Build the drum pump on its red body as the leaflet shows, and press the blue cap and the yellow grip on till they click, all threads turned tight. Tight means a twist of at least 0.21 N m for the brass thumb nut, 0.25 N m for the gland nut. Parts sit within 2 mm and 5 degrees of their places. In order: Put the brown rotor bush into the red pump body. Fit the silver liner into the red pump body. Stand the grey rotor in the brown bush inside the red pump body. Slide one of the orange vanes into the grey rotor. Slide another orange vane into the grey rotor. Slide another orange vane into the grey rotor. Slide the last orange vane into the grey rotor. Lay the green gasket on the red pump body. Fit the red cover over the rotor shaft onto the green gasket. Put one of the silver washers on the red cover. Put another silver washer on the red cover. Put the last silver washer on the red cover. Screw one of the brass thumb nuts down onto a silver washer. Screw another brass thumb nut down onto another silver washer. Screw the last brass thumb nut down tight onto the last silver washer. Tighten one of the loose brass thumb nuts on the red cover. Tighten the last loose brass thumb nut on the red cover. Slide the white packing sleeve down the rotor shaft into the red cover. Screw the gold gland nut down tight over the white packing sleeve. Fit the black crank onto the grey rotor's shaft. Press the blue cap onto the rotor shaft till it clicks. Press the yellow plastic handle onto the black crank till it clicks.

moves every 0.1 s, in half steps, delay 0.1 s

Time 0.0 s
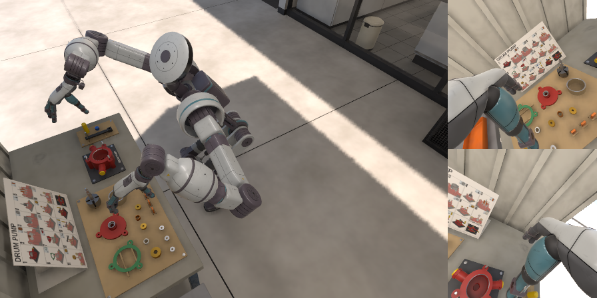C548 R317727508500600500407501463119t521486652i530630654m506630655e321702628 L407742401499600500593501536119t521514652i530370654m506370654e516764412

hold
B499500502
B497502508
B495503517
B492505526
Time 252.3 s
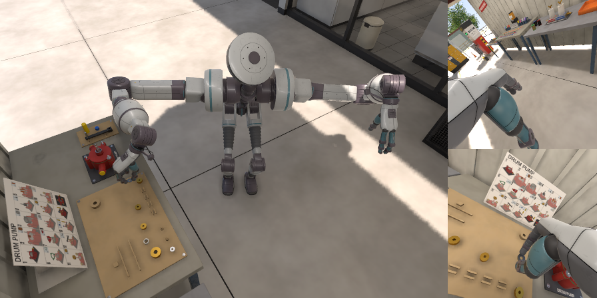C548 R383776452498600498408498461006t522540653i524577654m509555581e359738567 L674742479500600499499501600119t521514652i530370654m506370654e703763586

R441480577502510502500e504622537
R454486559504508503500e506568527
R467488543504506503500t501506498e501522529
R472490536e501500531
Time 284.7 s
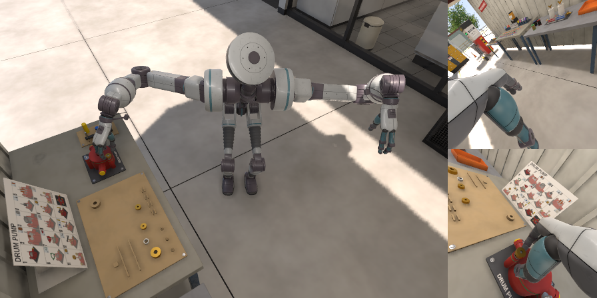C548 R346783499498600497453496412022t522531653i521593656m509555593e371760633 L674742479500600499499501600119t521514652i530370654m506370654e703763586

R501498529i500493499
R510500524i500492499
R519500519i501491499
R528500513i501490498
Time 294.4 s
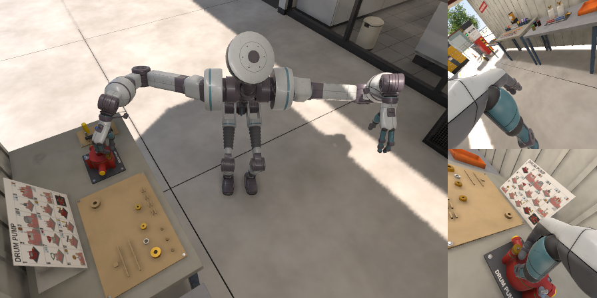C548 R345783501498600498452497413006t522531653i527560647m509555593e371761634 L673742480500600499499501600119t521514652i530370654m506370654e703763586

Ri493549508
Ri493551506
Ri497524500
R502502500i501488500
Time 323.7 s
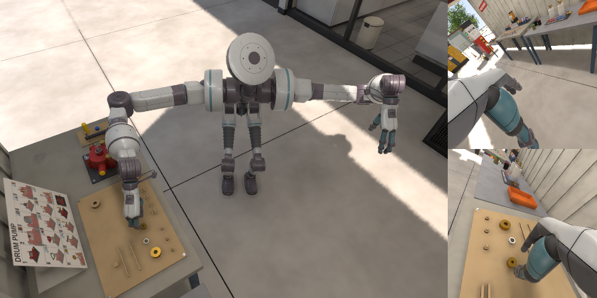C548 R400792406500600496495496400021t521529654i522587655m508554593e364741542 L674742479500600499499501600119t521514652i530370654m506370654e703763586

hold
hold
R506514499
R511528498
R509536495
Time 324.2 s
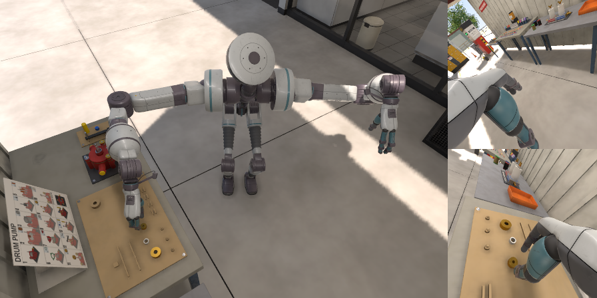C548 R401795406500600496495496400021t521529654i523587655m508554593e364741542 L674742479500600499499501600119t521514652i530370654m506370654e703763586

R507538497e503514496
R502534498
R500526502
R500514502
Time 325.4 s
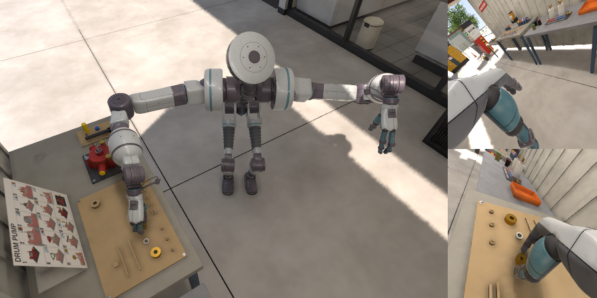C548 R402803405500600496495496400021t521529654i523587655m508554593e364744541 L674742479500600499499501600119t521514652i530370654m506370654e703762586

Rt500506499i500496500
Ri500496500
Rt500505500i500496500
Rt500499500i501495500
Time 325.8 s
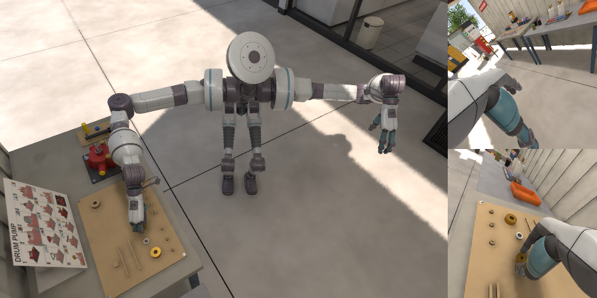C548 R402803405500600496495496400011t521536653i523582655m508554593e364744541 L674742479500600499499501600119t521514652i530370654m506370654e703762586

Rt500501499i500497499m500500499
Rt501505498i501494498m500500497
Rt501510498i501493498m501499496
R498488502m500500496
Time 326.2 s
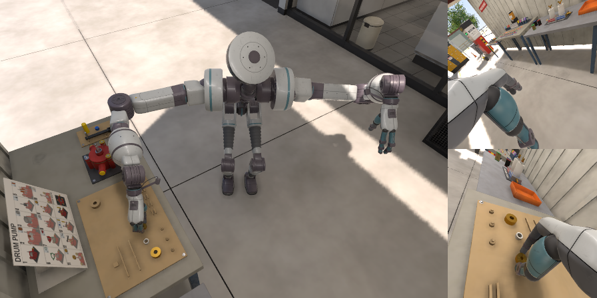C548 R402803405500600496495496400011t521536653i523580654m508554591e364744541 L674742479500600499499501600119t521514652i530370654m506370654e703762586

R495466507t501509498m500500496
R478454525i501492498m500500496
R451458551m500500496
R432468570m500500496
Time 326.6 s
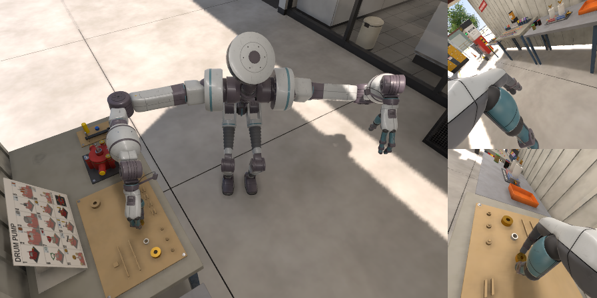C548 R399796409499600496495496400009t521538653i523580655m509554586e363743544 L674742479500600499499501600119t521514652i530370654m506370654e703762586

R424476579
R426482579m500500496
R426484577
R427482575
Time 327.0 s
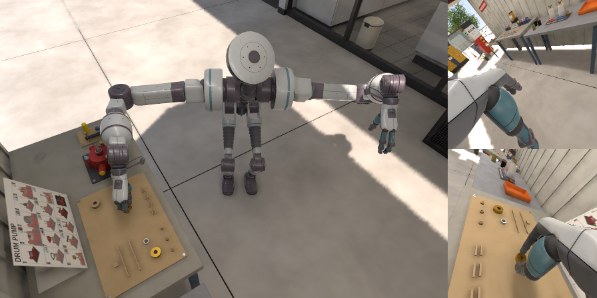C548 R383791426500600495495495400009t521537653i523580655m509554582e359745563 L674742479500600499499501600119t521514652i530370654m506370654e703762586

R424482577m500501498
R424480577
R424482579
R424482577
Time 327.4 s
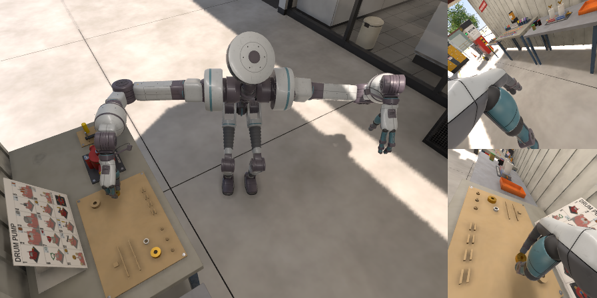C548 R366787443500600495495495400010t521537653i523580655m509555579e358750582 L674742479500600499499501600119t521514652i530370654m506370654e703762586

R424482577e505518566
R426480577e508516564
R426482577e509514558
R424482577
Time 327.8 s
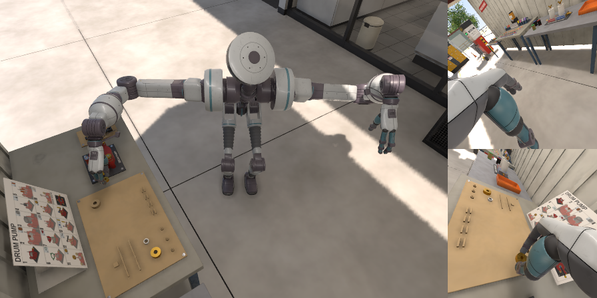C548 R350783460500600495495495400010t521537653i523580655m509555579e359754597 L674742479500600499499501600119t521514652i530370654m506370654e703763586

R424482577
R426482577
R426482577
R427482573e509508532
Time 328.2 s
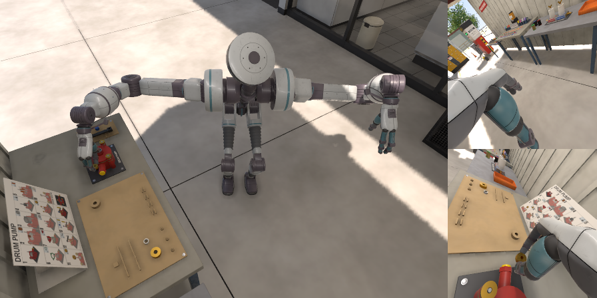C548 R334779478500600495495495400010t521537653i523580655m509555579e362758608 L674742479500600499499501600119t521514652i530370654m506370654e703763586

R432484570e508500528
R444486560
R458490544
R476494524
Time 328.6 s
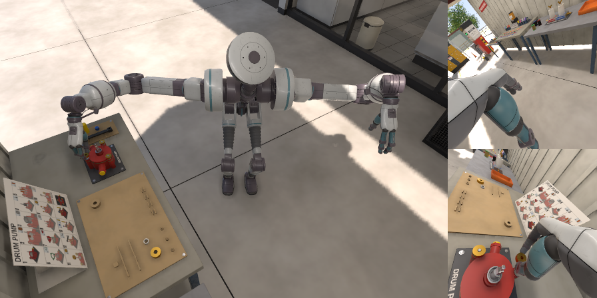C548 R320776492500600495495495400010t521537653i523580655m509555579e364760615 L674742479500600499499501600119t521514652i530370654m506370654e703763586

hold
hold
hold
hold
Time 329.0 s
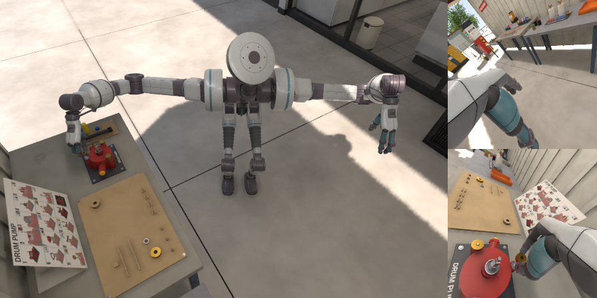C548 R318775494500600496495496400010t521537653i523580655m509555579e364761616 L674742479500600499499501600119t521514652i530370654m506370654e703763586

R498500502
R497502504
R497506504500500502500
R497508504
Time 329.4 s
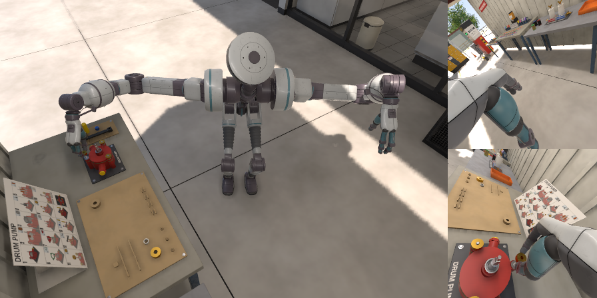C548 R318776494500600496495496400010t521537653i523580655m509555579e364761616 L674742479500600499499501600119t521514652i530370654m506370654e703763586

R498510502
R500510500
R500510500
R500510500
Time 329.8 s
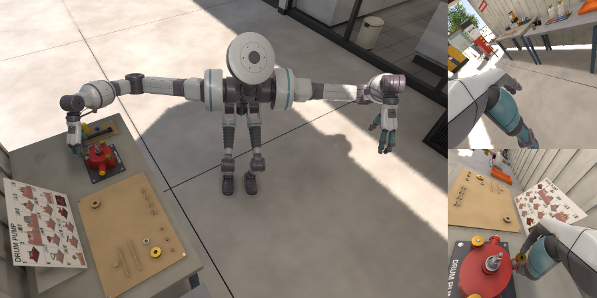C548 R317778495499600496495496400010t521537653i523580655m509555579e365761617 L674742479500600499499501600119t521514652i530370654m506370654e703763586

R500510500
R500512500
R500512500
R500510500
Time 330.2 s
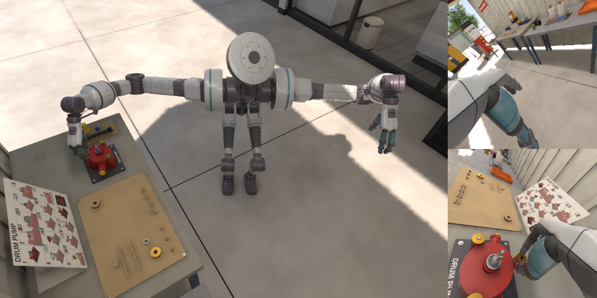C548 R317781495499600496495496400010t521537653i523580655m509555579e365762617 L674742479500600499499501600119t521514652i530370654m506370654e703763586

R500506500
hold
hold
hold
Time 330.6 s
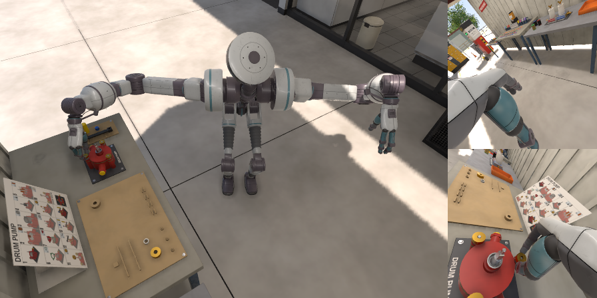C548 R317782495499600496495496400010t521537653i523580655m509555579e365762618 L674742479500600499499501600119t521514652i530370654m506370654e703763586

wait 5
R499500504t501506499i501494499m500501499
R499502508500500498500t500502500i500498500m500501500
R500502512t500499500i500500499m500499500
R497502516i500499499m500499501
R487502518t500497500i500498499
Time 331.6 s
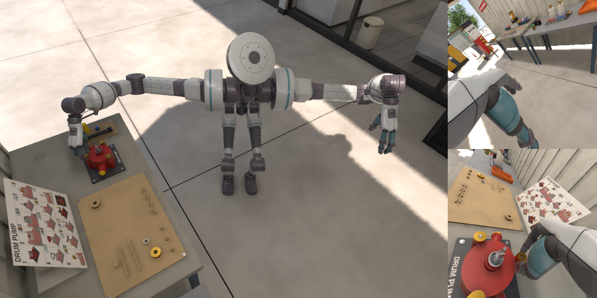C548 R317782496500600496495495400012t521538653i523585655m509555579e366763618 L674742479500600499499501600119t521514652i530370654m506370654e703763586

R477502518i500497499
R476502522t500496500i500496499
R483502528i501494499
R493502531i501493499
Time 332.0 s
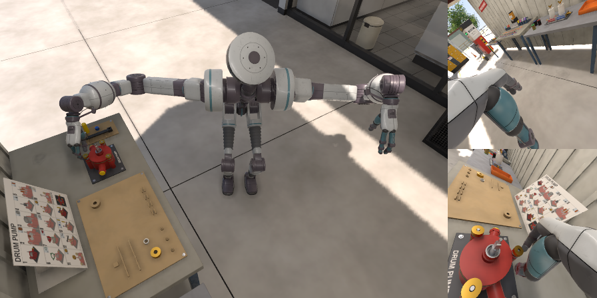C548 R313782499500600495495495400017t521535653i522590655m509555580e366763619 L674742479500600499499501600119t521514652i530370654m506370654e703763586

R505500531i501491499
R516500525i501491498
R523500518i501495499
R529500509
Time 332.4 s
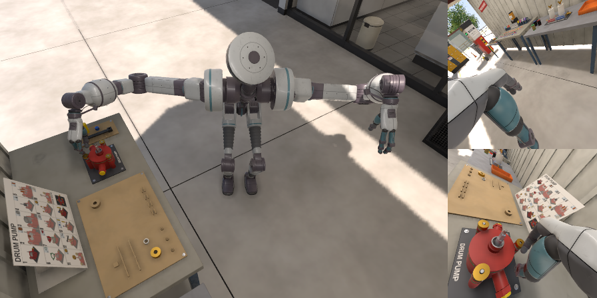C548 R314782506499600495494495400015t521533653i523582654m509555580e368765623 L674742479500600499499501600119t521514652i530370654m506370654e703763586

R532500501e506496515
R528502490i500502501e503494509
R523502484t500499500i499503501m500500501
R514502476i499504501m500499505
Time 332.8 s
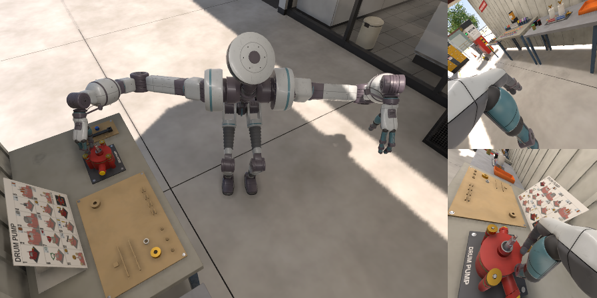C548 R321782505499600496494496400014t521533653i523580654m509555580e369765626 L674742479500600499499501600119t521514652i530370654m506370654e703763586

R505502472i499505501
R494500473i499507501m500500503
R484500475i498508501
R475502482i498509501
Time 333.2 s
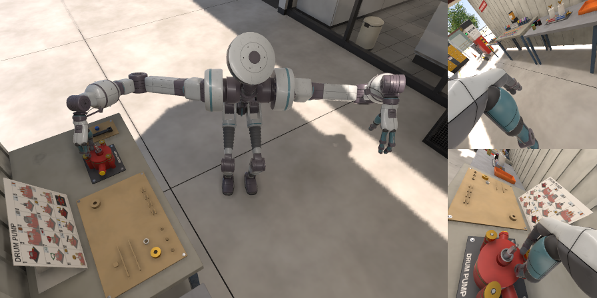C548 R322782499500600496495496400014t521532653i524580654m509554584e368765623 L674742479500600499499501600119t521514652i530370654m506370654e703763586

R465502490i498508501
R463502502
R468502511i499499500
R476500520i499496499
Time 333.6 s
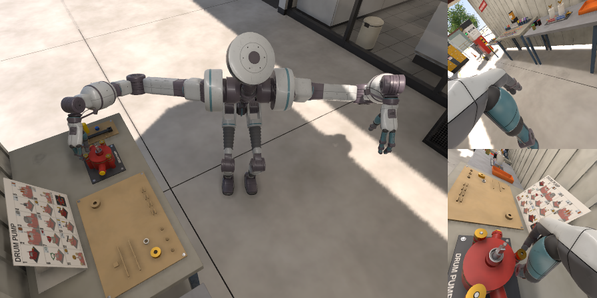C548 R316783498500600496495496400020t521532653i522592655m509554584e366764619 L674742479500600499499501600119t521514652i530370654m506370654e703763586

R484500526i500494499
R493500527i500492499
R503500529i501491499e509504522
R516498525i501489499e512502528
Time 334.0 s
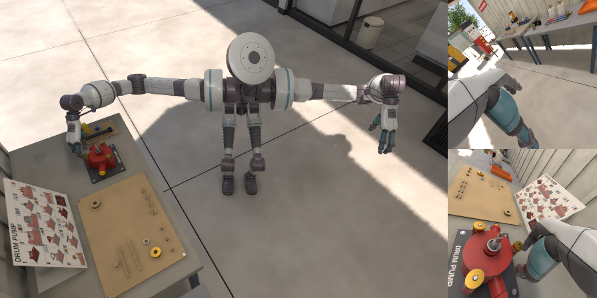C548 R313783503500600496494496400021t521532653i521592655m509554584e367765621 L674742479500600499499501600119t521514652i530370654m506370654e703763586

R525498520i501490499
R531498509m500500501
R533498499i500499500m500500502
R528502490i499503500m500500503
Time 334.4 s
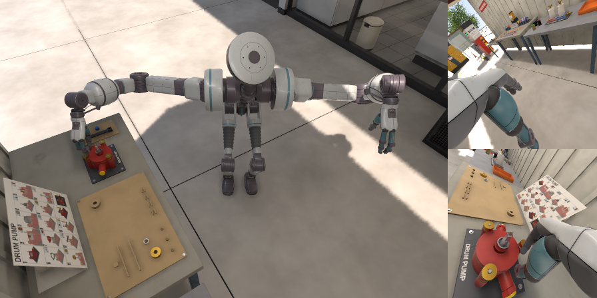C548 R318782506499600496494496400015t521532653i523580654m509554584e369766626 L674742479500600499499501600119t521514652i530370654m506370654e703763586

R521502483t500499500i499504500
R514502476i499505501m500500503
R507500473i499506501
R495500471i499508501
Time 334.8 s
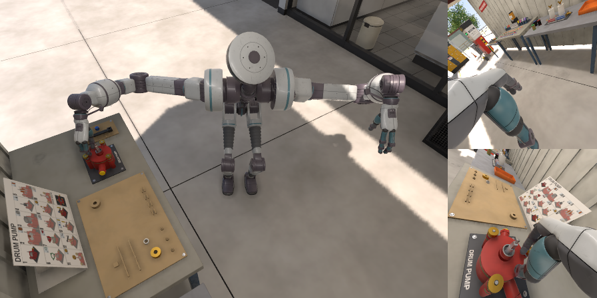C548 R322783503500600496495496400015t521531653i523579654m509554588e369766625 L674742479500600499499501600119t521514652i530370654m506370654e703763586

R482502475i499509501
R473502481i498508501
R467502491i498506501
R465502502
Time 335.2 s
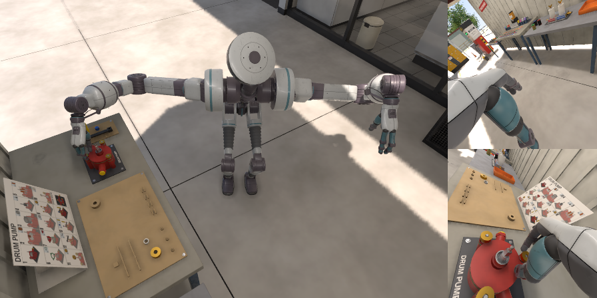C548 R319783497500600496495496400021t521531653i523590655m509554588e367764620 L674742479500600499499501600119t521514652i530370654m506370654e703763586

R468500511i499498500e498494498
R477500518i499496500e503496509
R486500524i500494499
R495500528i500493499
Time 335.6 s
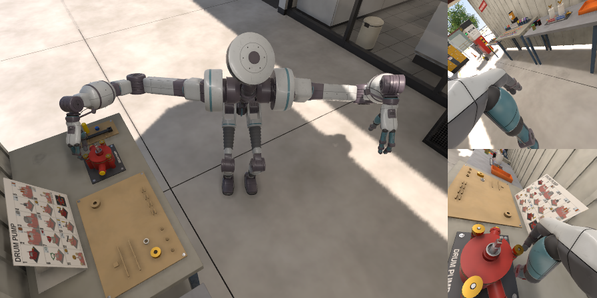C548 R313783500500600496495496400022t521531653i521592656m509554588e366763619 L674742479500600499499501600119t521514652i530370654m506370654e703763586

R504500527i501491499
R516500525i501490499
R527498521i501490498
R531498509i500495499
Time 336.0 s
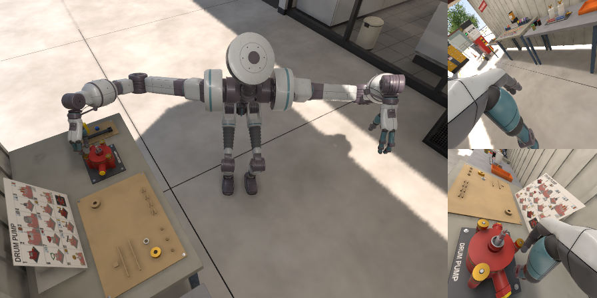C548 R314783506500600496494496400018t521531653i522585655m509554588e368765623 L674742479500600499499501600119t521514652i530370654m506370654e703763586

R533500497m500500501
R528502490i499502501
R521502483i499504501
R514502476i499505501
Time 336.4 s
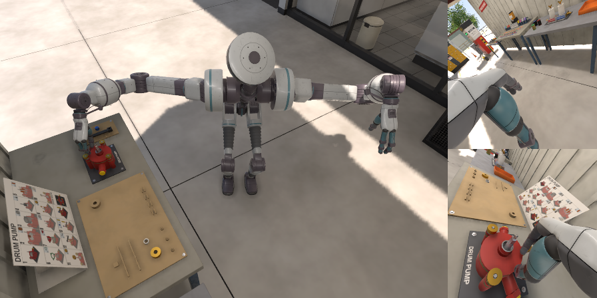C548 R321783505499600496494496400016t521531653i523580654m509554589e369766626 L674742479500600499499501600119t521514652i530370654m506370654e703763586

R507500473i499506501
R494500473i499508501e491486482
R482502475i498509501
R473502481i498509501
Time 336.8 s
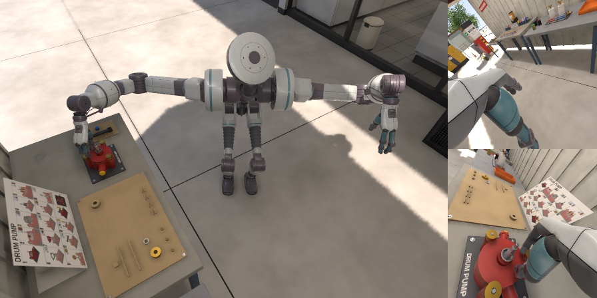C548 R322783500500600496495496400016t521531653i524581654m509554589e368765623 L674742479500600499499501600119t521514652i530370654m506370654e703763586

R465502490
R465502500i498502500
R470500509i499498499
R482500509i500496499
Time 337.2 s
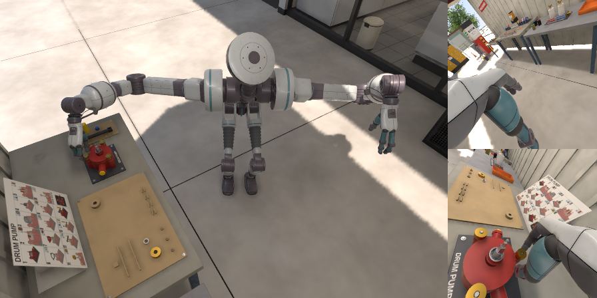C548 R316783498500600496495496400022t521531653i522592655m509554589e366764619 L674742479500600499499501600119t521514652i530370654m506370654e703763586

Ri500494499
Ri500494499
Ri500493499
Ri500492499
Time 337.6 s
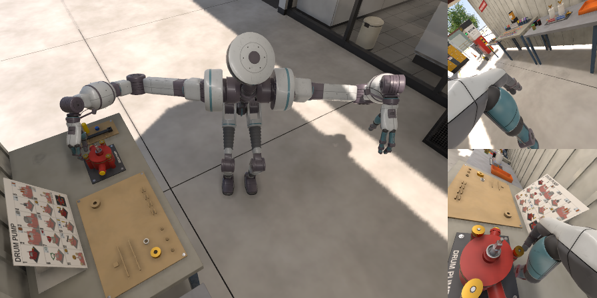C548 R314783498500600496495496400021t521531653i522590655m509554589e366764619 L674742479500600499499501600119t521514652i530370654m506370654e703763586

Ri500491499
Ri501491499
R497498508i501490499
R491498519i501490499
R493498529i501489499
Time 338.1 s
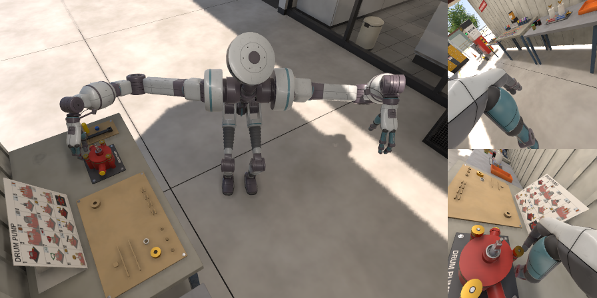C548 R314783498500600496495496400020t521531653i522589655m509554589e366764619 L674742479500600499499501600119t521514652i530370654m506370654e703763586

R501500533
R512498528i501489498
R521498522
R526500512i499502500m500500501e509500522
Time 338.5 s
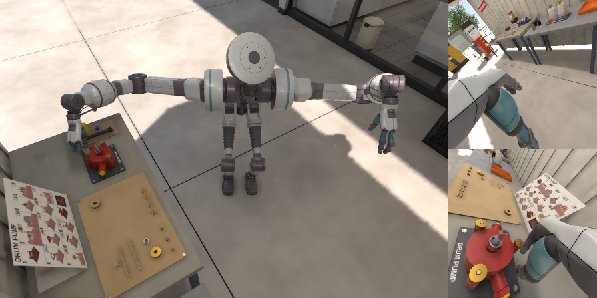C548 R313783505500600496494496400016t521531653i523579654m509554589e368766623 L674742479500600499499501600119t521514652i530370654m506370654e703763586

R528500505i499507501m500500502
R527500496i499507501m500500503
R524500488i499506501
R520502479i499505501
